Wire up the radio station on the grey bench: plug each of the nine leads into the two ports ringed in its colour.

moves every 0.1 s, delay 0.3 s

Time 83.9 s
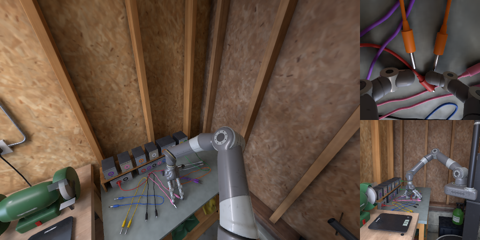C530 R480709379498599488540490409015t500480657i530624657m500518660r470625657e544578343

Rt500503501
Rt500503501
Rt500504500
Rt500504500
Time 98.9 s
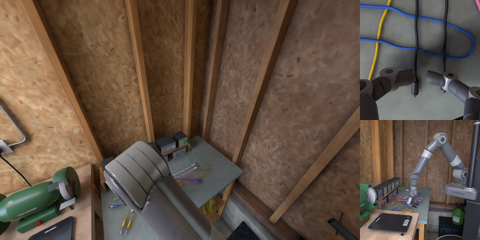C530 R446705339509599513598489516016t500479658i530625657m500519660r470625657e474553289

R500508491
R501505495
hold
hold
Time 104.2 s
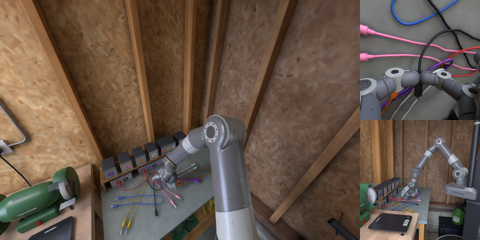C530 R473698376483597515415478547000t500487657i530596676m500509660r470595676e530553324

R476486523497469502500
R464489526496469501500
R459498527496469500500
R461512524495469500500
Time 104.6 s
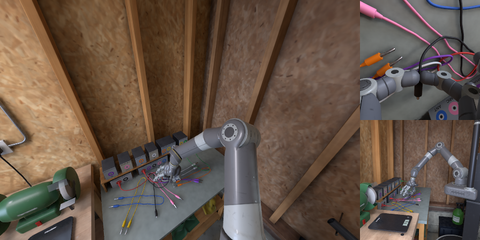C530 R475697383477597509404476512000t500487657i530596676m500509660r470595676e547563332

R468522519496472500500
R480520516498483500500
R488511513500493500500
R495504508
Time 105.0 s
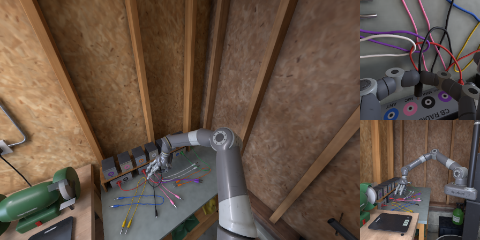C530 R458695395476596488412473462000t500487657i530596676m500509660r470595676e540583346

hold
hold
hold
R500500500
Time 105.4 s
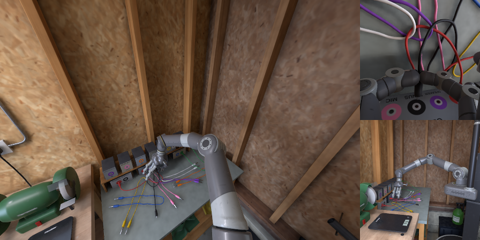C530 R451701401479596481419472448000t500487657i530596676m500509660r470595676e531594352

R499500501
R497501505500500499500t500510494i500499501m500484490
R494502509t500509495m500485491
R494503508m500487492
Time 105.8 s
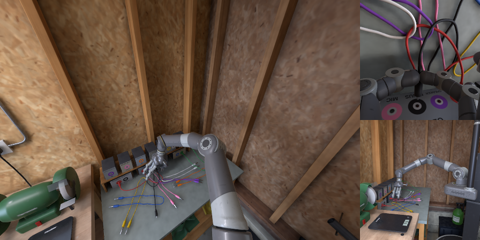C530 R451701401478596482419472448000t500487657i530596676m500509660r470595676e531594351

R496504507t500508496i500499500m500487493
R497503506m500488493
R497503507t500507496
R498502506499500499500m500489493
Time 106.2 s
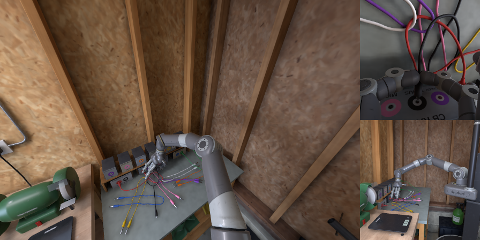C530 R449702404479596482419472448000t500487657i530595676m500509660r470597675e528596352

R498500505499499499500
R499498504499499499500t500507496m500489494
R500496504500499500500
R501495503501499500500
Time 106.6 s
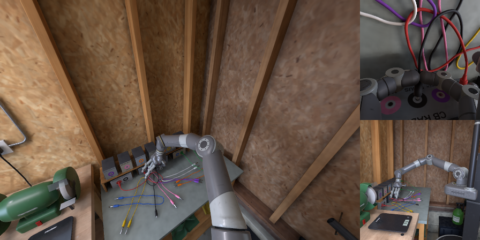C530 R448702406476596486419473448000t500487658i530594676m500509660r470598675e529596353

R500495503501500500500
hold
R499498502500500500500
hold
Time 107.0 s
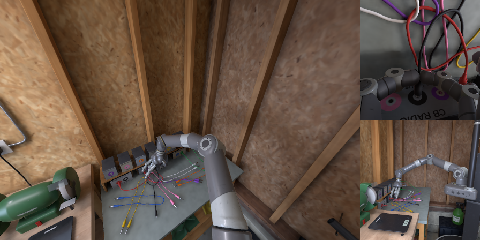C530 R448702406475596488420472446000t500487658i530594676m500509660r470597675e531595352

hold
R498497504502500501500
R497497506504499503500
R497496507505499503500
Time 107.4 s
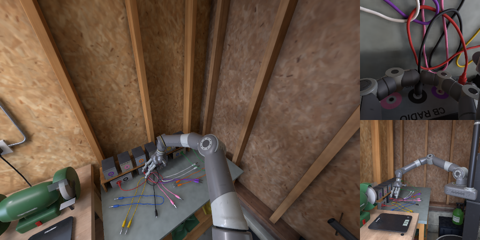C530 R448701406474596489420473446000t500487658i530594676m500509660r470596676e531594352

R496496508505499503500
R495496508505499503500
R495495509504499504500
R495495509503500503500
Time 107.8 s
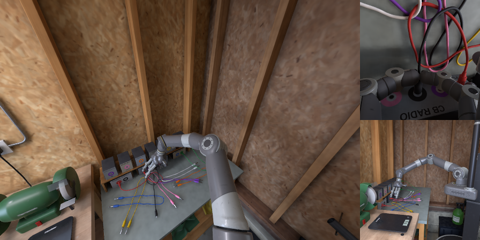C530 R448701407472596492422473444000t500487658i530594676m500509660r470595676e533594352

R495496508
R497497506
R498498503
R499498501
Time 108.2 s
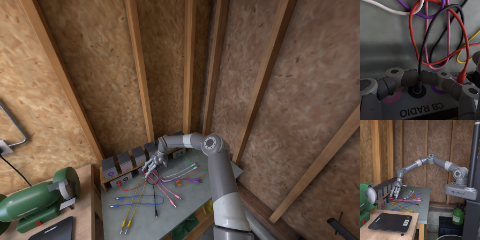C530 R447701408469595496423472442000t500487659i530594676m500509660r470595676e535593352

R500499500
hold
hold
Rt500506495i500503499m500490494r500503499
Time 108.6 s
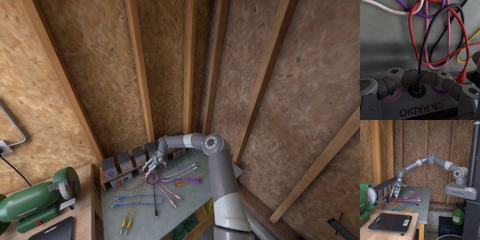C530 R448701407468595497423473442000t500487659i530594676m500509660r470595676e536592351

Rt500501497i500514493m500498497r500514493
R500499500t500495499i500523486m500506499r500517491
Rt500493500i500522486m500510500r500521487
Rt500493500i500516489m500511501r500516489
Rt500494500i500511492m500506501r500512490
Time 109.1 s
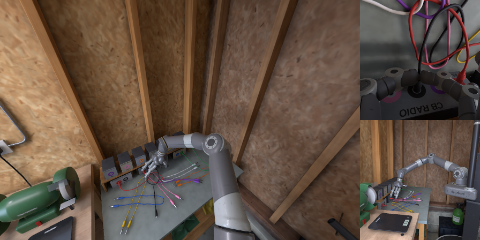C530 R448701407468595497423473442000t500486658i530602673m500509660r470602673e537592351

Rt500497500i500506495r500507494
Rt500499500r500505496
R502496495t500501500i500501499
R507487489t500501500i500503497
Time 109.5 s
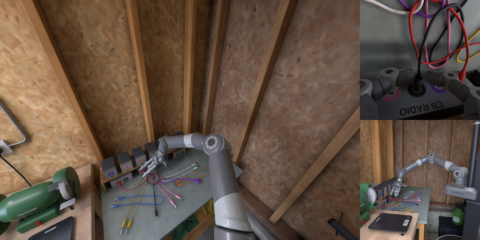C530 R448700407468595498423473442017t500479658i530623659m500519660r470620661e537592351

R512484483500507499500e514477489
R514488479500518498500
R514493477500525498500
R514495477500528498500
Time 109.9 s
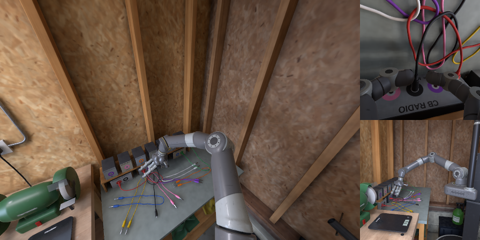C530 R450697404468595498422473443017t500479658i530622659m500519660r470623659e539589349

R514495479500530497500
R514495480499530497500
R513494480499530497500
R514493481499530497500
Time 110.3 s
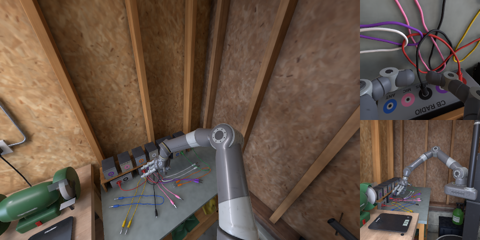C530 R456694395473596510406476478017t500479658i530622659m500519660r470623659e540573340

R514491481498530498500
R513490481498530498500
R514490482498530498500
R513490483497530498500e487486479
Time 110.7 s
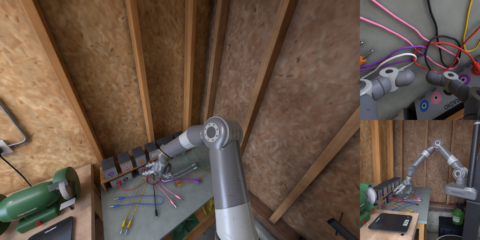C530 R463691386484597519405480523017t500479658i530622659m500519660r470623659e529557328

R513489483497530498500e490488482
R514488484497530498500
R514487485497530499500
R514488484497530499500
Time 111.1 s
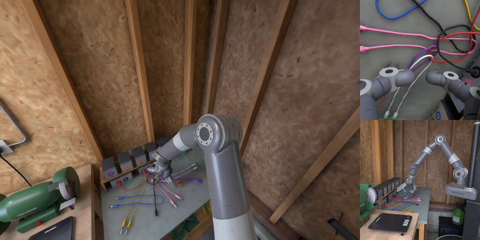C530 R469686378496598521426483565017t500479658i530622659m500519660r470623659e521548317

R514488485497530499500
R515488485497530500500
R516490485497529500500
R518493485497529500500
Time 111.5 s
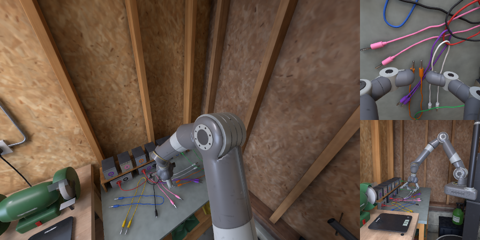C530 R476681371506598516464487592017t500479658i530622659m500519660r470623659e518543309

R515502488497530501500
R511513493498530502500
R507521497498529502500
R505524500498530502500
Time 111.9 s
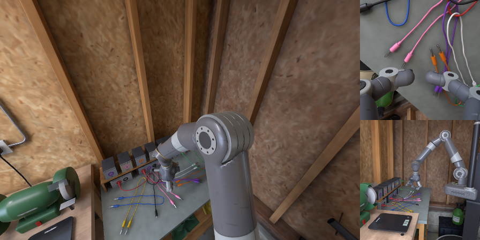C530 R483677364511599508510491599017t500479658i530622659m500519660r470623659e519540303

R503525501498530502500
R501524502499528502500e496513519
R500521502499525502500
R501516501500520502500
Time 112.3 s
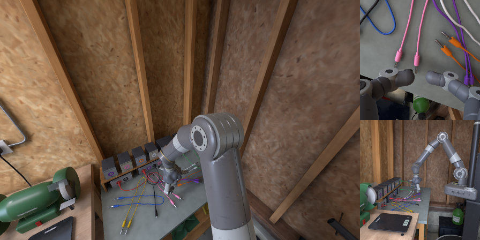C530 R486687362510600499554495584017t500479658i530622659m500519660r470623659e517543308

R500509501500512501500
R500503500
hold
hold
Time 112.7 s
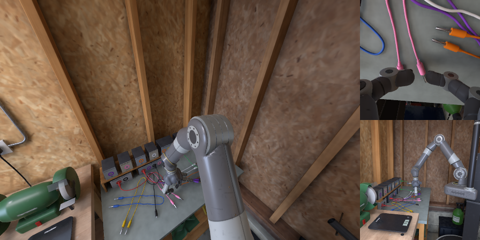C530 R486695363506600495580498560017t500479658i530622659m500519660r470623659e515548315

hold
R501513498501501501500
R502525497501502501500
R502527497
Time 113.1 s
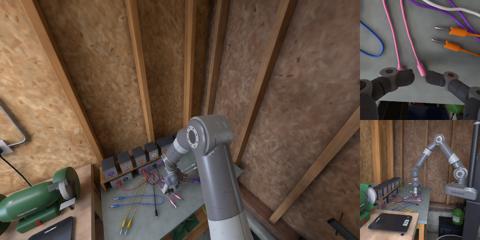C530 R486696363506600495581498559017t500479658i530622659m500519660r470623659e514548316

R501522498500501500500
R501516499
R500511500t500504500i500502498m500496500
R500506500t500505500m500495500
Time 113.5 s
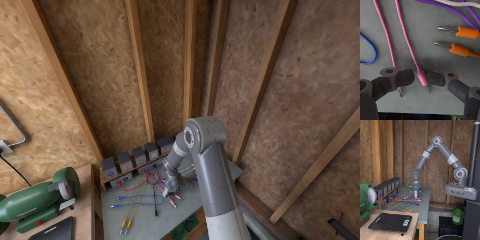C530 R487705362505600495582498557017t500479658i530622659m500519660r470623659e513552320

Rm500495500
Rt500504500m500495500
Rt500503500m500495500
Rt500503500m500495500
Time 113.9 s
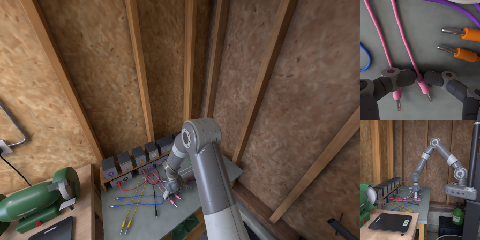C530 R487709362505600495583498556010t500482658i530622659m500516660r470623659e511555323

Rt500504500m500495500
Rt500499500m500498500
Rt500504497i500501499m500492495r500500499
Rt500509494i500498502m500484490r500497503
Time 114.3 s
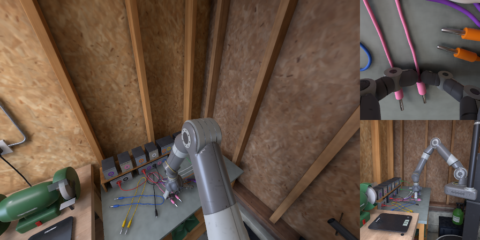C530 R487709362505600495583498556003t500485658i530622660m500511660r470623659e511555323

Rt500511494i500494505m500483489r500493506
Rt500508496i500491507m500489494r500492506
R500499500t500505498i500491507m500494497r500492506
R500492500t500503498i500494505m500496498r500496503
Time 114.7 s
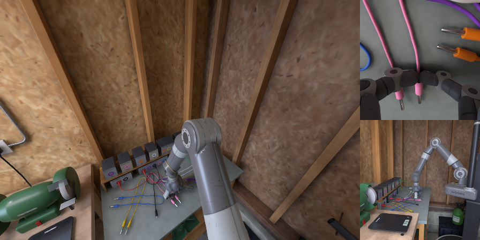C530 R487709362505600495583498556000t500486657i530621661m500508659r470620661e511555323

R499485500500498501500i500497502
R499481501501493501500i500501499r500501499
R499480503501488500500t500503499r500502498
R497484505501484499500t500503499m500495498r500501499
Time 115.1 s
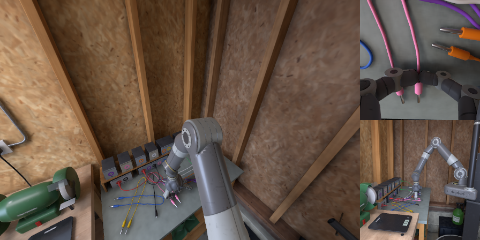C530 R487707362505600496582498557000t500486658i530614666m500508660r470613667e511554322

R496488505501481499500t500504499m500494497r500498501
R497490505501481499500t500504498r500496503
R498490505501482500500t500505498m500493496
R497491505501481500500m500492495r500497502
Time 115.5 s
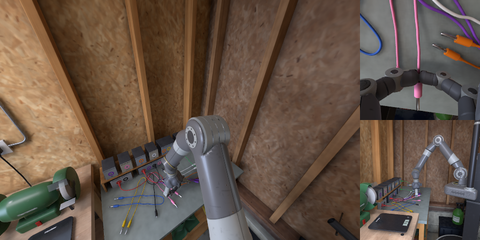C530 R486700363506600498572497570000t500486657i530612668m500508660r470614666e514550317

R497491505501481500500t500506497m500491495r500499500e508497498
R497491505501483500500e509497498
R499492504501487500500t500507497m500489494r500499500
R500496502501493500500t500507496i500503498m500489493
